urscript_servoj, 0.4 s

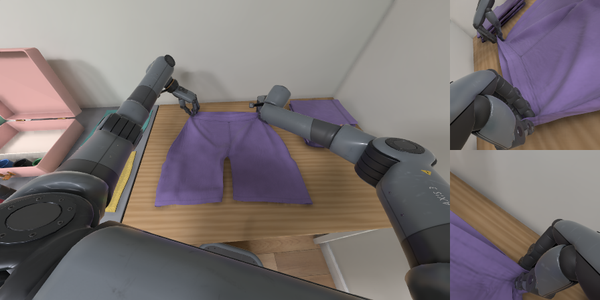R joints 73 29 -80 66 43 -44 60, 761 -2 31, 14 4 -99, 96 23 15, 0, tips 14 37 124, 24 50 125, 6 51 126, -13 47 121. L joints 55 40 -17 45 80 -90 -75, 679 335 33, 1 0 -100, -24 97 -1, 0, tips 17 -43 121, 24 -58 125, 6 -58 125, -13 -52 121. Torso joints 550. Base. Head 14 52. Camera 123 18 518, 60 15 -79, 24 -97 0
servoj([1.2681, 0.4999, -1.3891, 1.1579, 0.7486, -0.7679, 1.0422]) # right
rq_move(255) # right
set_thumb([0.014, 0.037, 0.124]) # right
set_index([0.024, 0.050, 0.125]) # right
set_middle([0.006, 0.051, 0.126]) # right
set_ring([-0.013, 0.047, 0.121]) # right
servoj([0.9660, 0.6945, -0.2906, 0.7883, 1.4029, -1.5700, -1.3159]) # left
rq_move(255) # left
set_thumb([0.017, -0.043, 0.121]) # left
set_index([0.024, -0.058, 0.125]) # left
set_middle([0.006, -0.058, 0.125]) # left
set_ring([-0.013, -0.052, 0.121]) # left
set_torso([0.550])
set_base([0.000, 0.000, 0.0000])
set_head([0.2437, 0.9086])

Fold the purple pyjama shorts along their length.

servoj([1.2611, 0.4894, -1.3917, 1.1448, 0.7383, -0.7613, 1.0471]) # right
set_thumb([0.020, 0.063, 0.113]) # right
set_index([0.023, 0.036, 0.118]) # right
set_middle([0.006, 0.043, 0.121]) # right
set_ring([-0.013, 0.049, 0.121]) # right
servoj([0.9666, 0.6949, -0.2916, 0.7875, 1.4005, -1.5694, -1.3163]) # left
set_thumb([0.022, -0.072, 0.105]) # left
set_index([0.023, -0.034, 0.114]) # left
set_middle([0.006, -0.047, 0.119]) # left
set_base([0.000, 0.000, -0.0001])
set_head([0.2453, 0.9086])
